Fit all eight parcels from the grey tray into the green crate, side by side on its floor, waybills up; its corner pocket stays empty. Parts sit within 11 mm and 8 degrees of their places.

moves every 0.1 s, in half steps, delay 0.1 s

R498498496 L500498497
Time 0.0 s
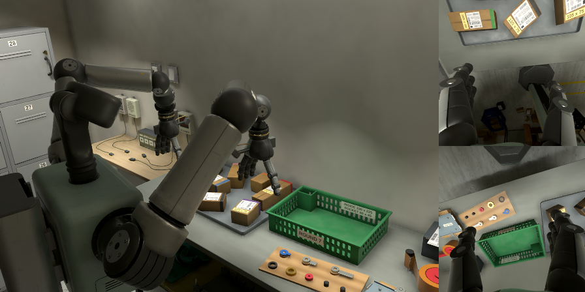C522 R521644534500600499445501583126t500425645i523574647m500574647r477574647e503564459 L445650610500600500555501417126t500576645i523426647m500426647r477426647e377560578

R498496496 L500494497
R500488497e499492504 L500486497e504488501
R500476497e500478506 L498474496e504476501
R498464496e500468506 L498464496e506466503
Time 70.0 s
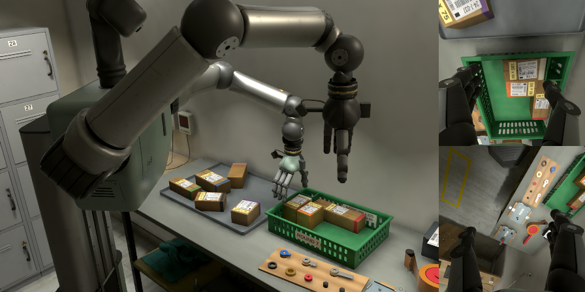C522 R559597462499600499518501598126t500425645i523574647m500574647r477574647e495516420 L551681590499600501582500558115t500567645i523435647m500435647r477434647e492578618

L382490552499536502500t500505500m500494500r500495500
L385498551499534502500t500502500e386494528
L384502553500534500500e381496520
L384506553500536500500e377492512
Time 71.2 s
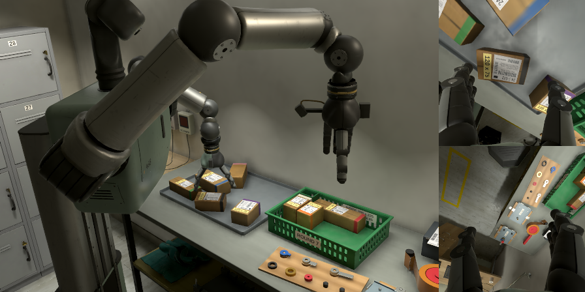C522 R559597461499600499519501598126t500425645i523574647m500574647r477574647e494518421 L480690623499600501599501487126t500576645i523426647m500426647r477426647e424570625

L493516502
hold
L499498497500500500500
hold
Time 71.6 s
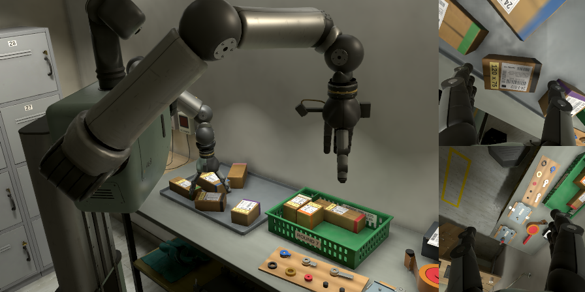C522 R559597462499600499519501598126t500425645i523574647m500574647r477574647e494517421 L477695625500600501599500483126t500576645i523426647m500426647r477426647e424570625

Lt500498500i500502500m500502500r500502500
L497510497i500501500r500501500
L498522495498502499500t500494502i500503501m500503501r500503501
L499530496t500499500i500501500m500501500r500501500
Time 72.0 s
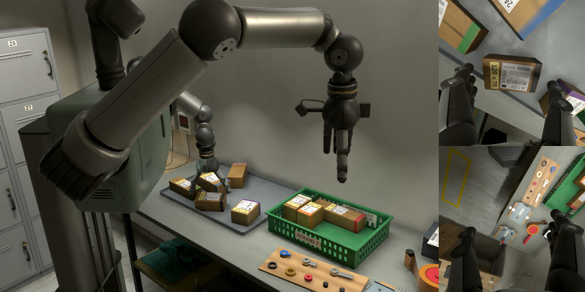C522 R559597462499600499519501598126t500425645i523574647m500574647r477574647e494517421 L477696624500600500599500483126t500574646i523427647m500427647r477428647e424570625

L499528497t500497501i500502500m500501500r500502500
L498516499t500502499i500499499m500499499r500499499
Lt500499500i500499500m500499500r500499500
Lt500494502i500502501m500503501r500502501
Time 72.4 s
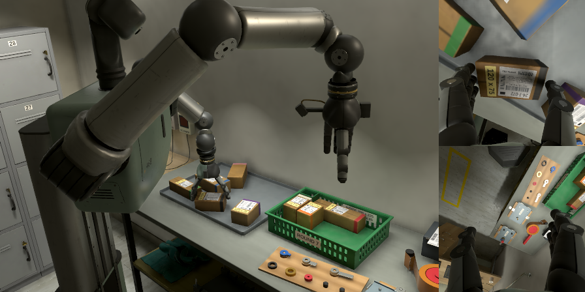C522 R559597462499600499519501598126t500425645i523574647m500574647r477574647e494517421 L477702624500600500598500482125t500571646i523429647m500429647r477429647e428572626

Lt500501500i500501500m500501500r500501500
Lt500502498i500500499m500500499r500500499
L498504499t500500498i500502499m500502499r500502499
L498508499i500503499m500503499r500503499e506508502
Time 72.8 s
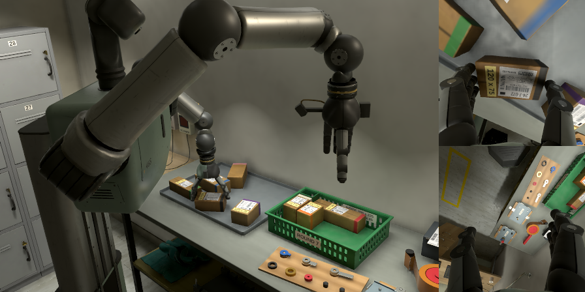C522 R559597461499600499519501598126t500425645i523574647m500574647r477574647e494517421 L477702624500600500598500482123t500571646i523430647m500430647r477430647e428572626

L499504497t500497500i500504500m500504500r500505500e502506501
Lt500496500i500505500m500505500r500505500e500504500
Li500505500m500505500r500505500
Lt500502500i500505500m500505500r500499500
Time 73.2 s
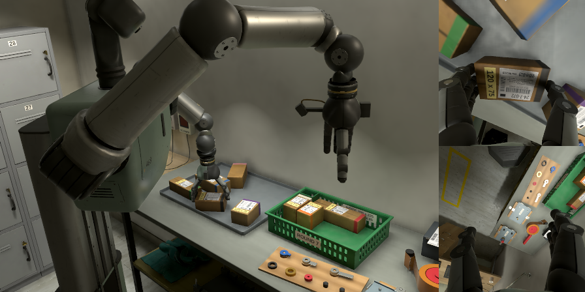C522 R559597462499600499519501598126t500425645i523574647m500574647r477574647e495517421 L477703624500600500598500482117t500569645i523434647m500434647r477434647e428573626

Lt500498501i500500501m500500501r500501500
L498498499t500492502i500501501m500501501r500503501
Lt500486503i500503501m500503501r500507501
Li500505501m500505501
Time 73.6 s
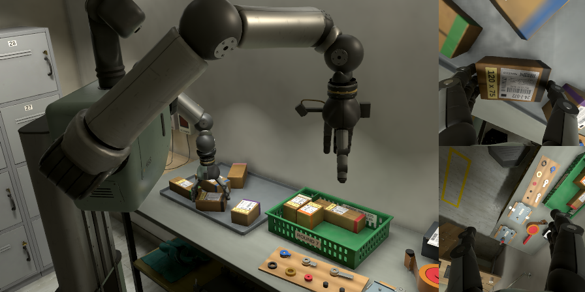C522 R559597462499600499519501598126t500425645i523574647m500574647r477574647e495517421 L477703624500600500598500482116t500569645i523435647m500435647r477435647e428573626

Lt500488502i500507501m500507501r500508501
hold
L499496497
L499480497
L504456495500502500500
L517426483499506502500e483480494
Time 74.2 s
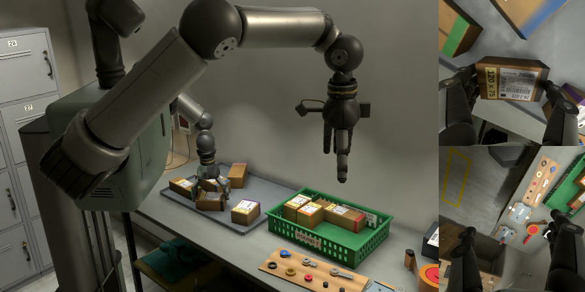C522 R559597462499600499519501598126t500425645i523574647m500574647r477574647e495517421 L477701624500600500598500482112t500566646i523436647m500436647r477437646e427573626

L537404466499510502500e491478497
L559404453497514501500e520484505
L578416441497518503500e552500514
L590434432497520503500e578510519
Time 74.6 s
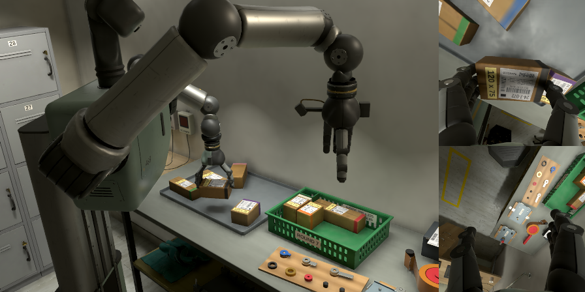C522 R559597461499600499519501598126t500425645i523574647m500574647r477574647e495517421 L485683618499600499597500475112t500566646i523436647m500436647r477437646e426568625

L595446429497522503500e598516517
L599458424495522502500e612520514
L599468423495522502500e624524503
L600476421495524502500
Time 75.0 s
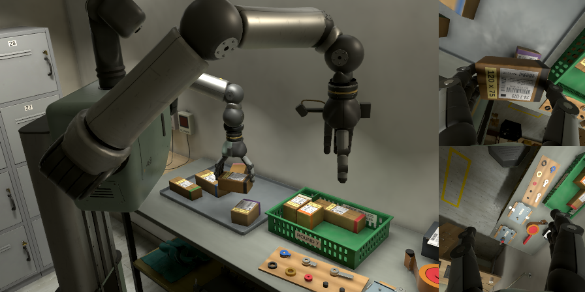C522 R560597462499600499519501598126t500425645i523574647m500574647r477574647e495517421 L506672603497600496592502460112t500566645i523436647m500436647r477437646e446572629

L603484419495524502500
L603494419496524501500
L602500421496524501500
L599510423496524501500
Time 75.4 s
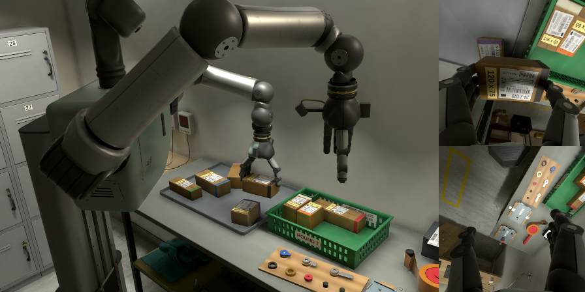C522 R559597462499600499519501598126t500425645i523574647m500574647r477574647e495517420 L529669586494600494583502444112t500566645i523436647m500436647r477437646e474575626

L597522424496522501500
L579540439496518501500
L556552456496514499500e570522452
L525546477e542514470
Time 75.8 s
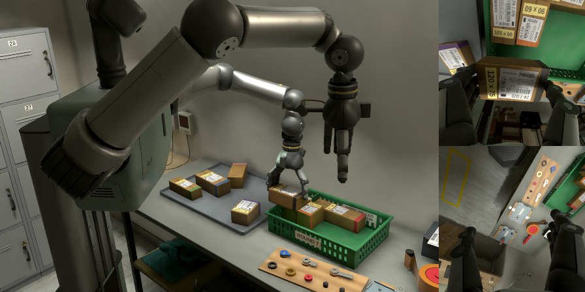C522 R560597461499600499519501598126t500425645i523574647m500574647r477574647e495517420 L550674570491599491573501431112t500566645i523436647m500436647r477437646e498580614

L505530493
L496510501
L495500502
hold
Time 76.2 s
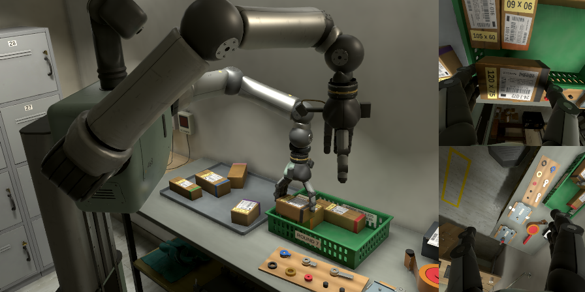C522 R559597462499600499519501598126t500425645i523574647m500574647r477574647e494517421 L554682567491599491571500429112t500566645i523436647m500436647r477437646e503583611

hold
L499494497503500499500
L496492499505502498500
L496498499
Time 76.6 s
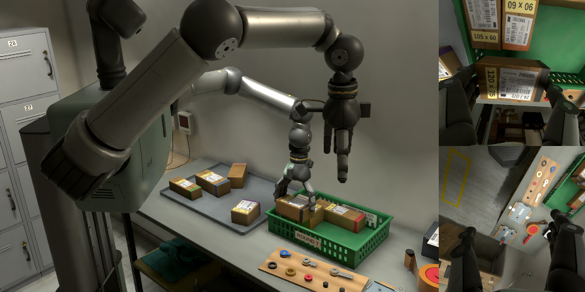C522 R559597461499600499519501598126t500425645i523574647m500574647r477574647e494517421 L554682568492599492571500429112t500566645i523436647m500436647r477437646e503582611

L496504501501500498500
L497506501
L501508503
L504508501503500499500
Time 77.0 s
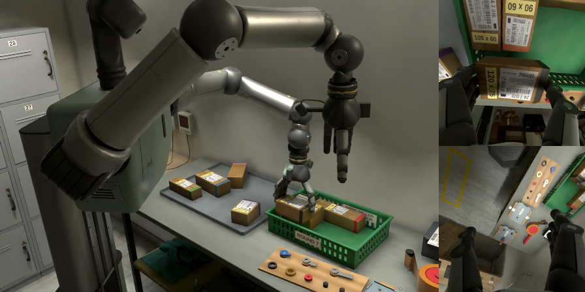C522 R559597462499600499519501598126t500425645i523574647m500574647r477574647e494517421 L553683568493599493570500429112t500566645i523436647m500436647r477437646e503583611

L502506501503500497500
L497502497506500494500
L491502495510500489500
L490502492510500489500
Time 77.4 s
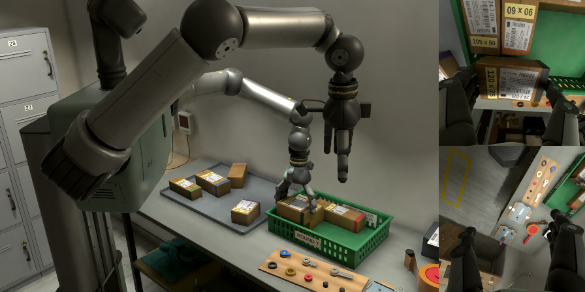C522 R560597462499600499519501598126t500425645i523574647m500574647r477574647e494517421 L554685568495600496570500429112t500566645i523436647m500436647r477437646e503583611

L491502495508500490500
hold
L497498497
hold
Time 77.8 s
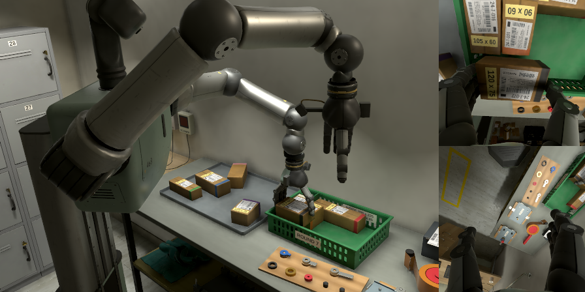C522 R559597462499600499519501598126t500425645i523574647m500574647r477574647e494517421 L553686568502600501570500429112t500566645i523436647m500436647r477437646e502584611

hold
L494500498502498501500
L492508497
L494518498
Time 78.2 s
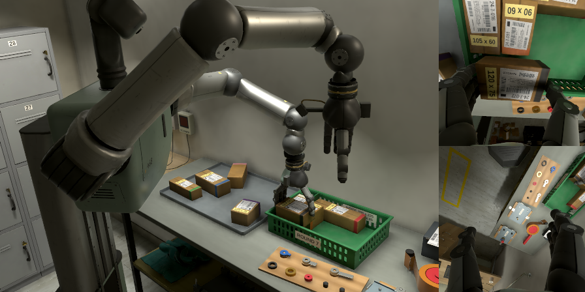C522 R559597462499600499519501598126t500425645i523574647m500574647r477574647e494517421 L553687568501600501570500429112t500566645i523436647m500436647r477437646e503584611

L496528499
L498538499
L498546499
L496540499
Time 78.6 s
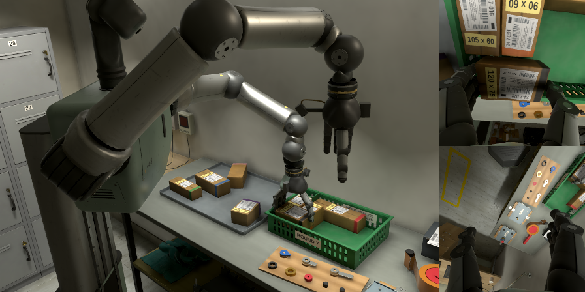C522 R559597462499600499519501598126t500425645i523574647m500574647r477574647e494517421 L553693568501600502571501429112t500566645i523436647m500436647r477437646e504587610

L496528499
L496514499
L496508499
hold
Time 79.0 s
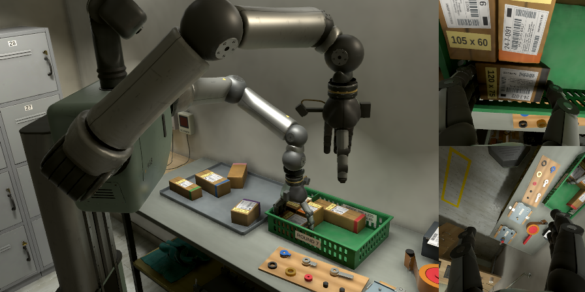C522 R559597462499600499519501598126t500425645i523574647m500574647r477574647e494517421 L553701568501600502571501429112t500566645i523436647m500436647r477437646e505590608

Li500505501m500505501r500508502
hold
hold
L498498499t500495502i500503501m500503501r500504501
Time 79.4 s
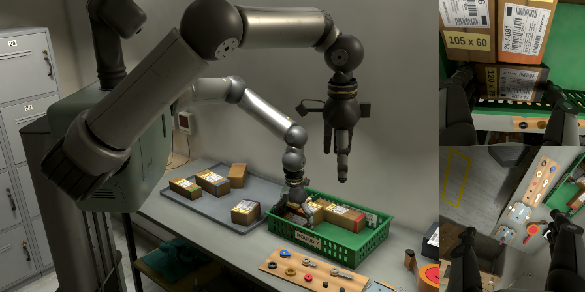C522 R559597462499600499519501598126t500425645i523574647m500574647r477574647e494517421 L553701568501600502570501429112t500566645i523436647m500436647r477437647e505590608

L498500499t500499500i500501500m500501500r500500499
Lt500501500i500499500m500499500r500499500
L499496497502500501500r500499500
L499494497504500506500t500500501i500499500m500499500r500499500
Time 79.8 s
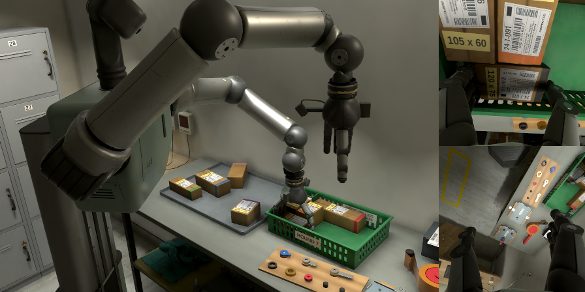C522 R559597462499600499519501598126t500425645i523574647m500574647r477574647e494517421 L553702568501600502571500429115t500568645i523436647m500436647r477436646e505590608

L499488496508500513500t500501500i500499500m500499500r500499500
L502484494516500520500t500504500i500495500m500495500r500495500
L503482492523500525500t500505500i500494500m500494500r500494500e571496425
L494480500524502523500t500503500i500496500m500496500e562488431
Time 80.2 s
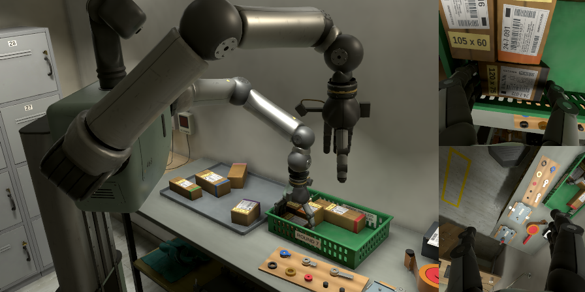C522 R559597462499600499519501598126t500425645i523574647m500574647r477574647e494517421 L553700568492599508570511430119t500570645i523433647m500433647r477433646e511591602

L488480511521500518500e544482448
L479486518513500511500e524480474
L476492519e504480499
L480496516e498484506
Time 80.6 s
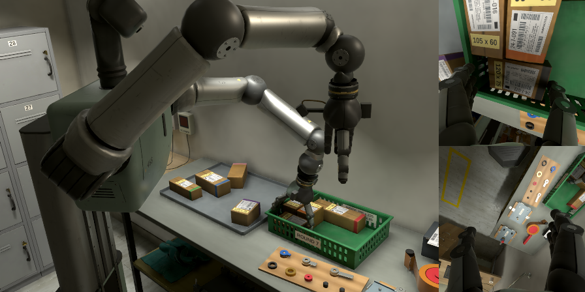C522 R560597461499600499519501598126t500425645i523574647m500574647r477574647e494517420 L551697569479595522567531432126t500573645i523429647m500429647r477428646e521587592

L489494507e499488502
L498484499499500497500e499488504
L503474492495500496500
L502476494489500490500
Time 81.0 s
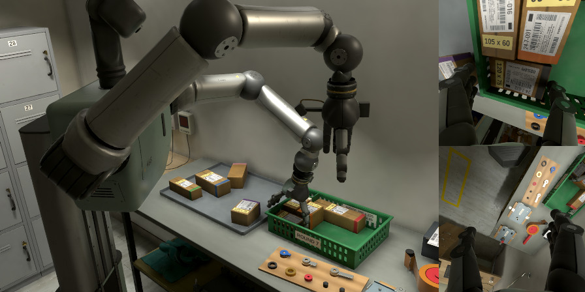C522 R559597462499600499518501598126t500425645i523574647m500574647r477574647e494517421 L549695572479595522567530432126t500574645i523429647m500429647r477428646e520583594

L498486499486500485500
L496492501489500490500
L496496499495500496500
L499498497
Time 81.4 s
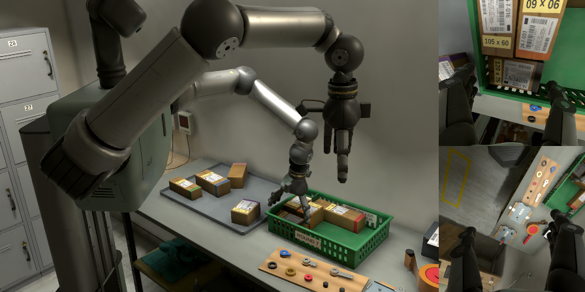C522 R559597462499600499519501598126t500425645i523574647m500574647r477574647e495517420 L549692571487598514569519430126t500573645i523429647m500429647r477428646e514581602

hold
hold
hold
L495496502
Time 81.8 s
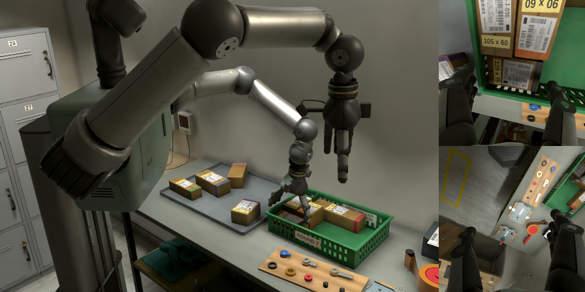C522 R560597461499600499519501598126t500425645i523574647m500574647r477574647e495517420 L550692571487598514569519430126t500573645i523429647m500429647r477428646e514581602

L492498504 B502498500
L489498507 B505497500
L487498508 B507495500
L485498512 B509494500
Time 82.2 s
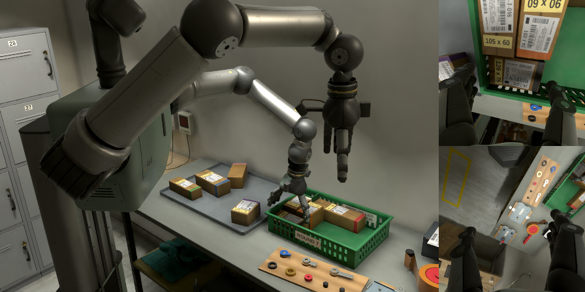C522 R560597461499600499518501598126t500425645i523574647m500574647r477574647e495517420 L549692572487598513569519430126t500573645i523429647m500429647r477428646e513581602

L482498515 B510492500
L479498518 B511492500
L478498520 B512491500
L476496521 B512492500
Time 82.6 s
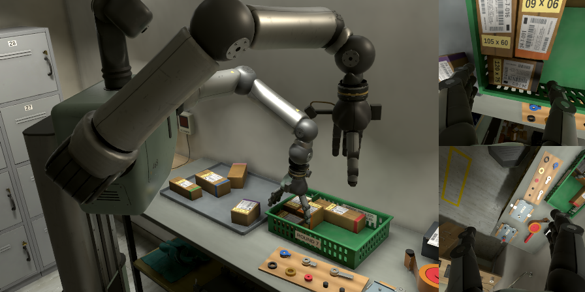C522 R564597457499600499519501598126t500425645i523574647m500574647r477574647e499517416 L550692571487598514569519430126t500573645i523429647m500429647r477428646e513581601

L478498520 B511492500
L481498517 B510493500
L483498513 B509494500
L486498510 B507495500
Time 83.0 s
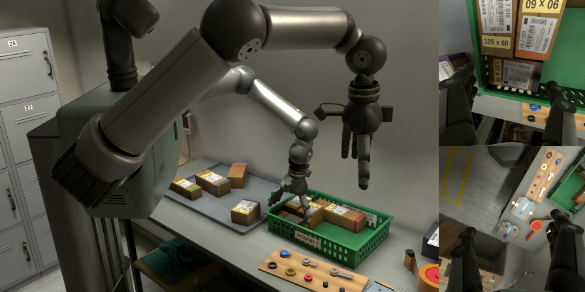C522 R568597453499600499519501598126t500425645i523574647m500574647r477574647e503517411 L550692571487598514569519430126t500573645i523429647m500429647r477428646e513580601

L489498507 B505496500
L492496504
hold
hold
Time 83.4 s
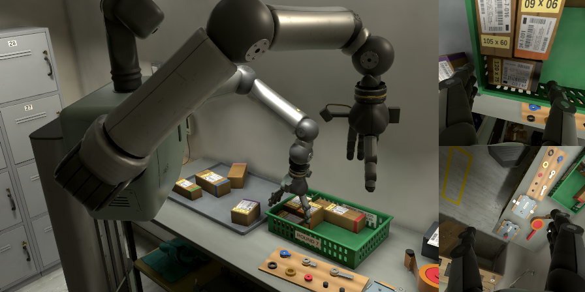C522 R570597450499600499518501598126t500425645i523574647m500574647r477574647e505517409 L550692571487598514569519430126t500573645i523429647m500429647r477428646e513580601

L498498499
hold
hold
hold
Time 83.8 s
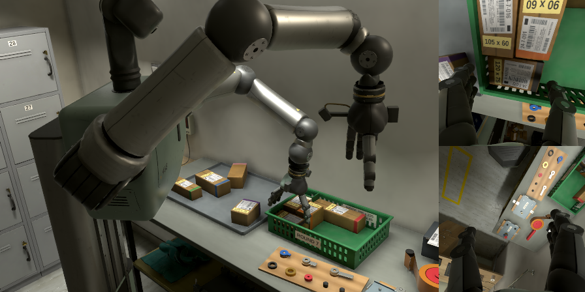C522 R570597451499600499518501598126t500425645i523574647m500574647r477574647e505517410 L550692571487598513569519430126t500573645i523429647m500429647r477428646e513580601

hold
hold
L496494501r500501500
L492482504500498500500t500496500i500504500m500504500r500505500
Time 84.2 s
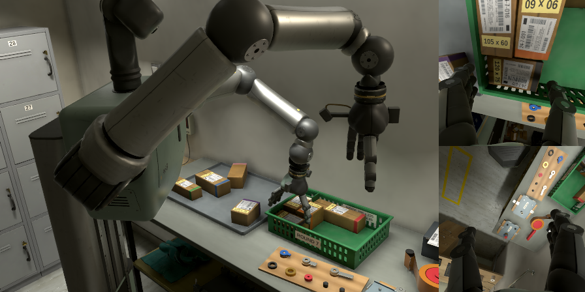C522 R570597451499600499519501598126t500425645i523574647m500574647r477574647e505517409 L550692571487598514569519430126t500573645i523429647m500429647r477428646e513580600

L484466509501494498500t500493500i500507500m500507500r500508500
L459454532501482496500t500490500i500510500m500510500r500510500
L429450558502472494500t500490500i500510500m500510500r500511500
L413458573501464492500t500491500i500511500m500511500r500511501
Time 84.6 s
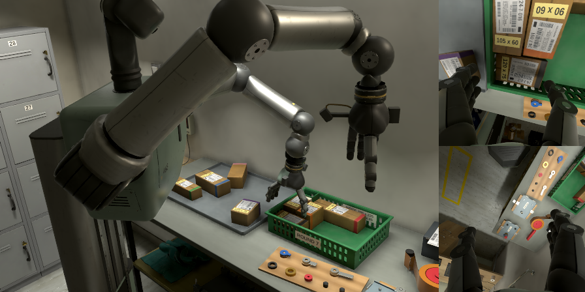C522 R570597450499600499518501598126t500425645i523574647m500574647r477574647e505517409 L546686575487598513574518435113t500567645i523436647m500436647r477436646e506578605

L404468581501460492500t500493500i500511500m500511500r500511501
L404478579501460492500t500494499i500509500m500509500r500505500
L405486577500460494500t500494500i500504500m500504500r500504500
L405492577500460494500t500493500i500503500m500503500r500503500e373482512
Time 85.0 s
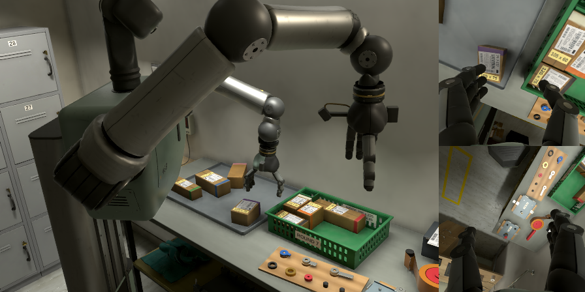C522 R569597451499600499518501598126t500425645i523574647m500574647r477574647e505517409 L526679592490599510590513458092t500558646i523448647m500448647r477448647e476576617

Re504502506 L406494579500460494500t500501500r500501500e381460501
L404496581500460494500t500497500i500505500m500505500r500504500e389458491
L404498581500460494500t500500499i500501500m500501500r500501500e391468483
L404500581500460494500t500496500e398480477
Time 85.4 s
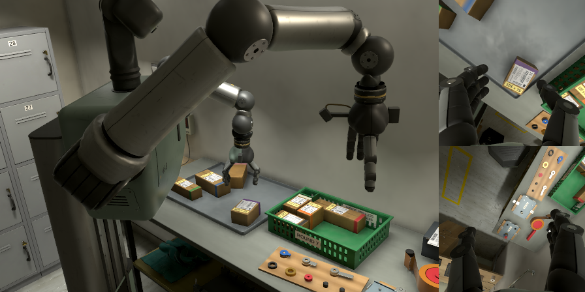C522 R570597451499600499519501598126t500425645i523574647m500574647r477574647e505517410 L505678609492599507599509488086t500555646i523451647m500452647r477450647e449570617

L406502581500460494500t500496500i500501500m500501500r500501500e412482473
L404508581500460494500t500498500i500499500m500499500r500500499e423490471
L406510579498460493500t500498500e432498472
L404512581498460495500r500499500e445502474
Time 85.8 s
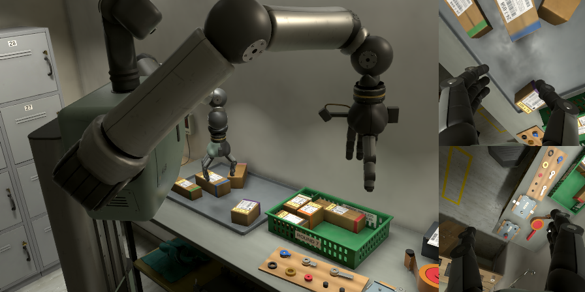C522 R570597451499600499518501598126t500425645i523574647m500574647r477574647e505517410 L485679627495600505598504518081t500551645i523453647m500453647r477452647e428566611

L404514579498460495500e457506478
L406520579499462496500e467516484
L406524579499462496500e480520491
L414534569497464497500e492530499
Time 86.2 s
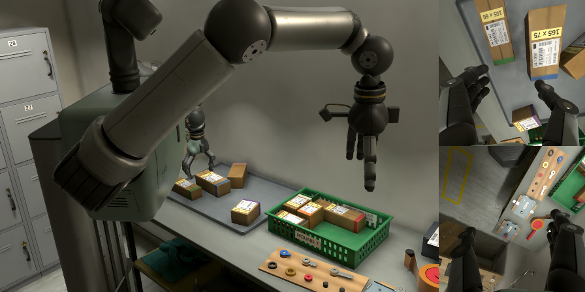C522 R570597451499600499519501598126t500425645i523574647m500574647r477574647e505517410 L464683644498600502588501547081t500551645i523452647m500452647r477451647e417567606

L426538561499468497500
L452536540501480498500
L476528519500490500500
L492512504
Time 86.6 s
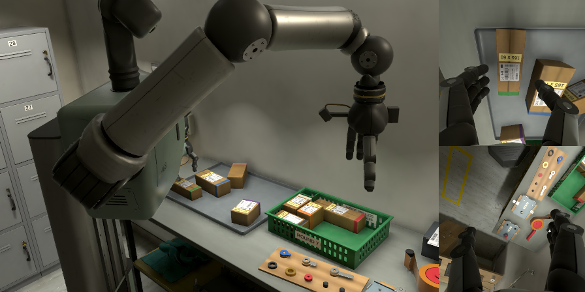C522 R570597451499600499518501598126t500425645i523574647m500574647r477574647e505517410 L449691657500600500576500565081t500551645i523452647m500452647r477451647e417574606

hold
hold
L496498499
L496502499t500498500i500501500m500501500r500501500
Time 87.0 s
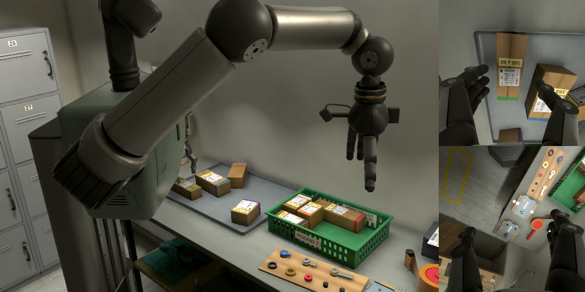C522 R570597451499600499518501598126t500425645i523574647m500574647r477574647e505517409 L448693658500600500575500566081t500551645i523452647m500452647r477451647e418575607

L496514494t500495500i500504500m500504500r500505500
L493528491501500498500
L494538492i500505500m500505500r500505500
L495540496i500505500m500505500r500505500
